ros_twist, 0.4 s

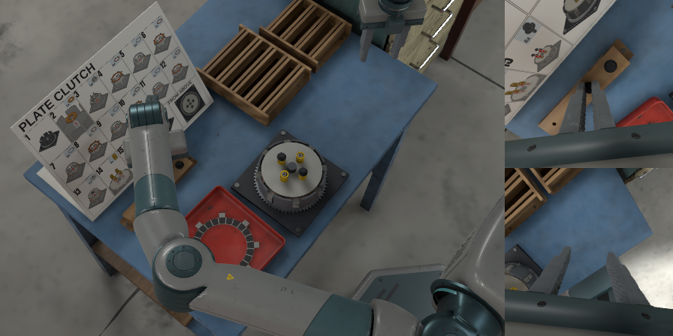R 515 -274 978, 0 0 -100, -70 -72 0, 60. L 745 214 816, 0 0 -100, -62 -78 0, 11. Camera 191 574 2140, 28 -34 -90, -77 -63 0

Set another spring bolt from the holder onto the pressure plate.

right_twist: {linear: {x: 0.000, y: 0.000, z: 0.000}, angular: {x: 0.00, y: 0.00, z: 0.00}}
right_gripper: {position: 0.060}
left_twist: {linear: {x: -0.010, y: -0.006, z: 0.087}, angular: {x: 0.00, y: 0.01, z: 0.09}}
left_gripper: {position: 0.000}
